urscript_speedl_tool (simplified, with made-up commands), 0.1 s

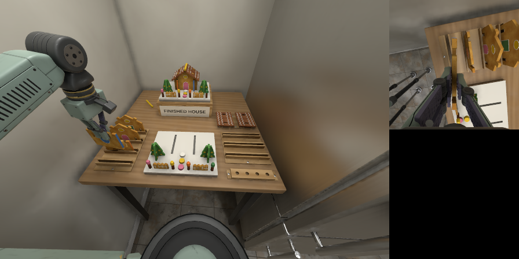R -312 313 318, -11 99 3, 23 0 97, 8. Base. Head 0 43. Camera 503, 0 68 73, 100 0 0

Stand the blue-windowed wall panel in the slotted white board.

speedl(in_tool([-0.190, 0.144, -0.037, -0.13, -0.01, 1.03]), a=5)
rq_move(237)
set_base([0.000, 0.000, 0.00])
set_head([0.00, 0.00])
